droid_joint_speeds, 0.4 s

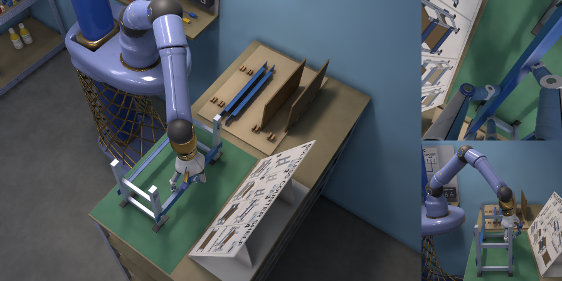R joints 19 44 -22 87 29 46 126, 543 -295 82, 18 0 -98, -98 0 -18, 84, tips 0 10 134, 63 33 147, -61 33 147. Torso joints 579. Base. Camera 938 -775 1259, -32 45 -83, 81 59 1

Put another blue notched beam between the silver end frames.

[0.01, 0.02, 0.01, 0.00, 0.01, -0.01, -0.01, 0.40, 0.000, 0.000, 0.000, 0.000, 0.000, 0.000, 0.000, 0.000, 0.000, 0.000, 0.000, 0.000, 0.000]
